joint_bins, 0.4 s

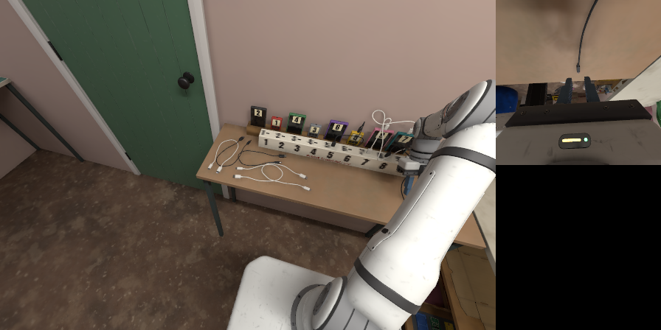R joints 21 47 86 -22 70 -21, 531 -266 76, -45 -20 -87, 22 -97 11, 23. Torso joints 480. Base. Camera -4 172 705, 59 19 -78, 30 -95 0

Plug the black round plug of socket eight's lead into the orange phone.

132 146 111 134 147 113 53 128 128 128 128
